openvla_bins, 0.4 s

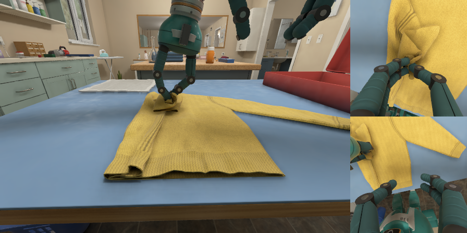R 132 -125 194, 0 91 40, 98 7 -16, 50, tips 0 -34 145, 12 33 147, -12 33 147. L -13 -56 326, -21 89 40, 96 12 24, 0, tips 0 8 145, 12 -5 147, -12 -5 147. Base. Head 0 24. Camera 132, 0 -91 -41

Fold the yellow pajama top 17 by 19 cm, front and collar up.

128 128 128 128 128 128 101 128 128 128 128 128 128 128 128 128 130 128 128 128 128 128 1 128 135 131 128 121 130 128 121 131 128 128 128 128 128
